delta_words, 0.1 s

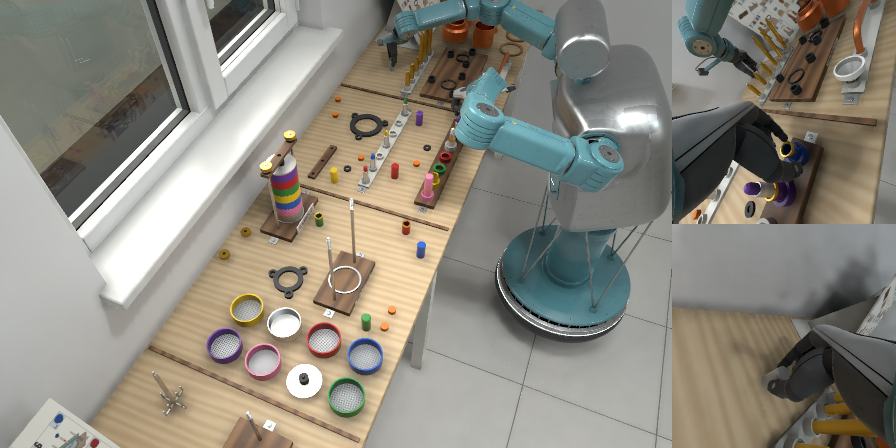R 140 1138 1721, 0 100 0, -17 0 99, 10, tips 15 28 124, 15 63 126, 6 44 74. L 339 1126 1374, 1 100 0, 50 0 -87, 24, tips 15 -20 124, 15 -74 125, 6 -43 74. Base. Camera 1177, -4 76 64, 100 5 0

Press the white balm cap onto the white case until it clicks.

R right 0 close 10t501511497i502489496m500500497 L open 1t500500500i500500500m500500500 B500500500
